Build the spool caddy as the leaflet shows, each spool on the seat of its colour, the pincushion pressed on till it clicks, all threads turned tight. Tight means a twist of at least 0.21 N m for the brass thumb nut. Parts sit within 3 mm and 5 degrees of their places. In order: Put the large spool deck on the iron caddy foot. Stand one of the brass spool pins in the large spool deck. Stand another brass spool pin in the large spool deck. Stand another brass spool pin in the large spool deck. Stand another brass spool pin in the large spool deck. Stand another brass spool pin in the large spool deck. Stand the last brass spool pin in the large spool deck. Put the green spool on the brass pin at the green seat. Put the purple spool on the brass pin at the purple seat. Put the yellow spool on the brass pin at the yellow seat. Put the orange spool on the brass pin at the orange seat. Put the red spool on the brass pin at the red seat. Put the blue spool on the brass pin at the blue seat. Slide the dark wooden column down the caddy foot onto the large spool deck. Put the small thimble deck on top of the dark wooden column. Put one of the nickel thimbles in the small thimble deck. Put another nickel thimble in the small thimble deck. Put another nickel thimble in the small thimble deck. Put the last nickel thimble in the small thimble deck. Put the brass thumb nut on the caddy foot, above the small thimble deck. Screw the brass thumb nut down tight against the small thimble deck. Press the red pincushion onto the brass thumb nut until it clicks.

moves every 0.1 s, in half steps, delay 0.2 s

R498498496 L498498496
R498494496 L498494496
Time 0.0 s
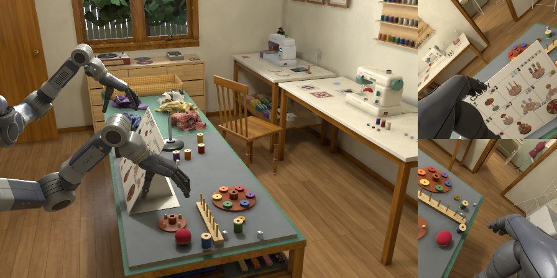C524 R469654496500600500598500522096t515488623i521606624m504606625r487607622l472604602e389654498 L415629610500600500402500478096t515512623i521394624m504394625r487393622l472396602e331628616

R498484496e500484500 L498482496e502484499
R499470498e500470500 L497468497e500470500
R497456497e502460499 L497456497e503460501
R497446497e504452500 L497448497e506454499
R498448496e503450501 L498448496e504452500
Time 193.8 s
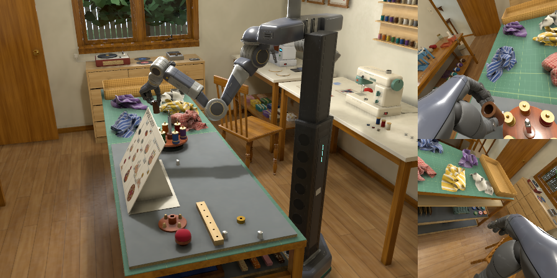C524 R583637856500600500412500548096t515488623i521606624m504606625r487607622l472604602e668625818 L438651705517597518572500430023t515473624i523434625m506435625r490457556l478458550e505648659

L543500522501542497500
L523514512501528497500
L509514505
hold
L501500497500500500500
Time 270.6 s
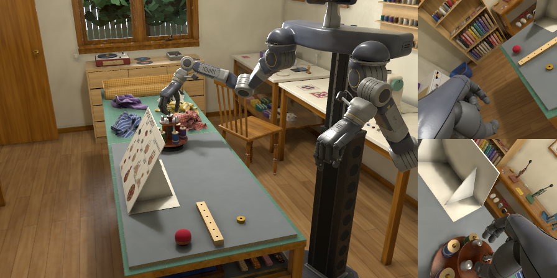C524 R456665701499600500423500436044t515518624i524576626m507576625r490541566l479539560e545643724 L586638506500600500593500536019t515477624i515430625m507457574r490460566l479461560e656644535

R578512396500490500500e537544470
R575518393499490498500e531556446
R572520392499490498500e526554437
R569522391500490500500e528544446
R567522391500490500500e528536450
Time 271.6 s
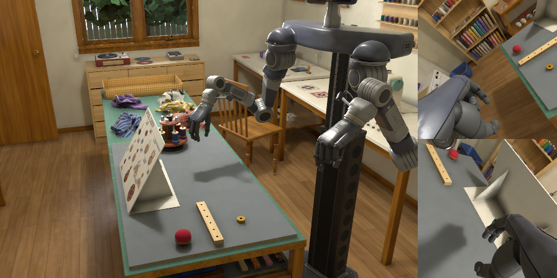C524 R494676642500600501436500424044t515518624i524576626m507576625r490541566l479539560e563666698 L586638506500600500593500536019t515477624i515430625m507457574r490460566l479461560e656645535

R558528390498490501500e505512463
R557530388500490500500e489506470
R555532389499490498500e470500478
R552532388498490501500e453494480
R550532389498490501500e436490474
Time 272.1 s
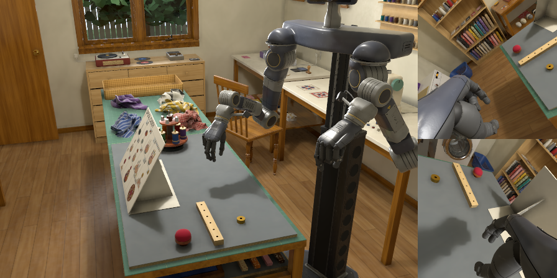C524 R509684610500600501443501418044t515518624i524577626m507576625r490541566l479539560e561668689 L586638506500600500593500536019t515477624i515430625m507457574r490460566l479461560e656644535

R550532387498490501500e425484462
R546532384498490501500
R544532383497490499500
R539532383497492499500
R535532383498492501500
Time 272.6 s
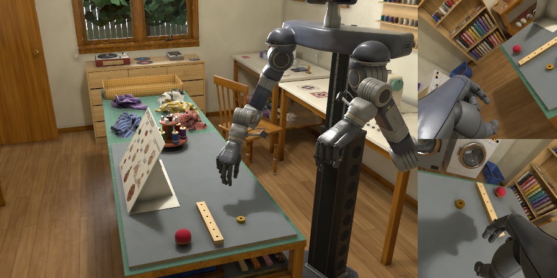C524 R523694578500600501452501412044t515518624i524577626m507576625r490541566l479539560e542663676 L586638506500600500593500536019t515477624i515430625m507457574r490460566l479461560e656644535

R525530385498490501500e457458401
R513528393497492499500e468456405
R496518418496494500500
R484508450
R484500479
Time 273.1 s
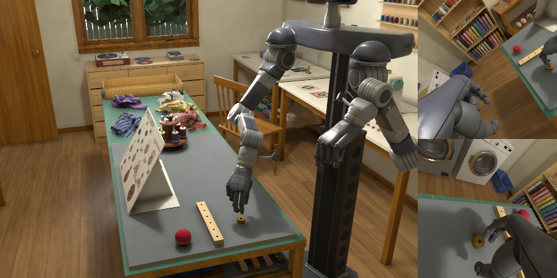C524 R529702548500600501459501409044t515517624i524577626m507576625r490541566l479539560e532653651 L586638505500600500593500536019t515477624i515430625m507457574r490460566l479461560e656645535

R491498495
hold
hold
R499498503500500500500
hold
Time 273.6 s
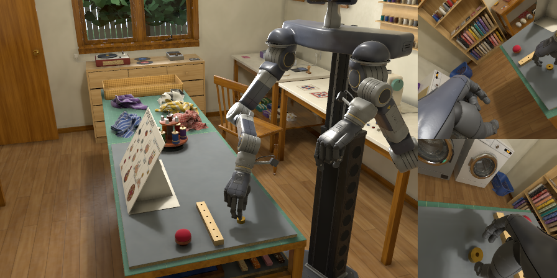C524 R527703545500600500460500409044t515517624i524577626m507576625r490541566l479539560e532651648 L586638506500600500593500536019t515477624i515430625m507457574r490460566l479461560e656645535

R502506504
R504520505
R506532504
R503534503
R501524502
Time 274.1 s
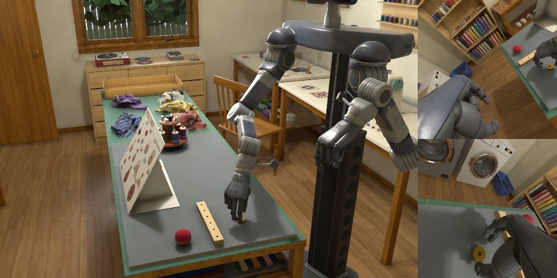C524 R527707545500600501460500409044t515517624i524577626m507576625r490541566l479539560e533652648 L586638506500600500593500536019t515477624i515430625m507457574r490460566l479461560e656645535

hold
R500500504
hold
hold
hold
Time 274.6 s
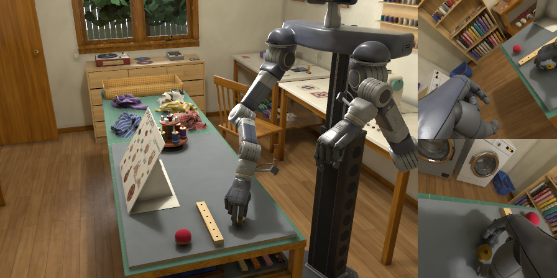C524 R527710545500600500460500409044t515517624i524577626m507576625r490541566l479539560e534653648 L586638506500600500593500536019t515477624i515430625m507457574r490460566l479461560e656645535

hold
R500500504
R498500505
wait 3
Rt500506500i499494500m500495500
hold
Ri500494500m500495500
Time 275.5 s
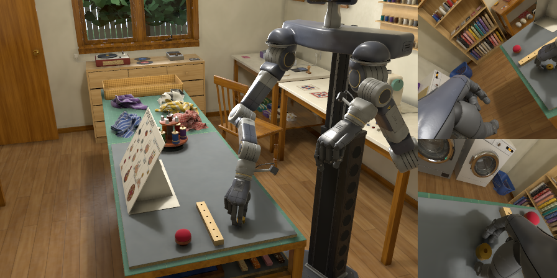C524 R527710546500600500460500409043t515518624i524576626m507576625r490541566l479539560e534653649 L586638506500600500593500536019t515477624i515430625m507457574r490460566l479461560e656645535

Rt500505500i500493500m500495500
Rt500504500i500493500m500495500
Rt500499500i500493500m500495500
Ri500492499m500495500
Ri500492499m500495500
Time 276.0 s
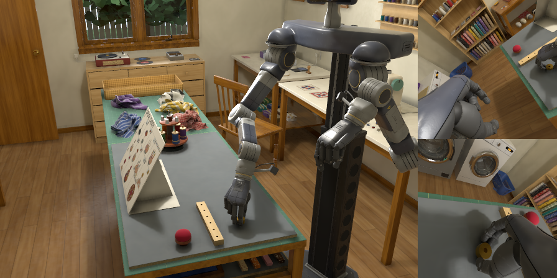C524 R527710546500600500460500409027t515525625i524567626m507567625r490541566l479539560e534653649 L586638506500600500593500536019t515477624i515430625m507457574r490460566l479461560e656645535

Ri500492499m500494500
R502498504i500499500m500494500
Rt500505499i499498499m500499499
Rt501513498i499497499m499498498r500500499l500500498
Rt501518496i499493498m499495497r500500497l501500497
